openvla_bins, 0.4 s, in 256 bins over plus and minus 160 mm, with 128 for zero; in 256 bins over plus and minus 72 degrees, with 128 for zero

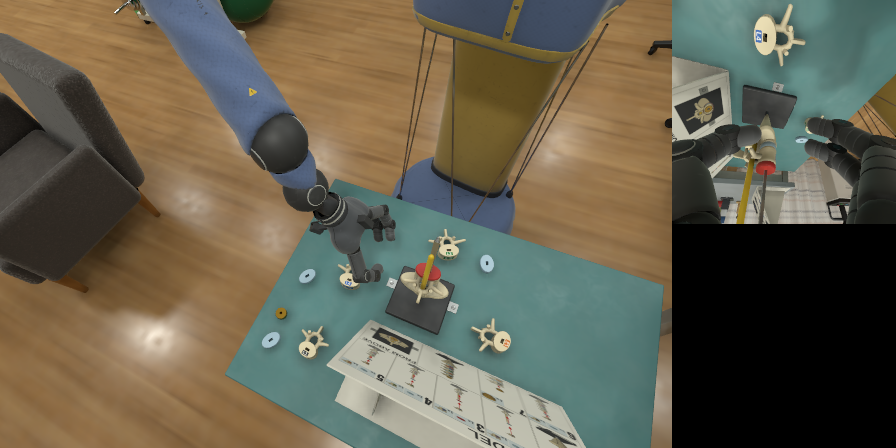R 100 64 786, 57 46 68, 23 -88 42, 53, tips 0 -39 162, 15 37 164, -15 37 164. Base. Camera 871, -11 -48 -87

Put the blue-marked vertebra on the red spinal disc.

114 134 133 124 114 103 89 128 128 128 128 128 128 128 128 128 128 128 128
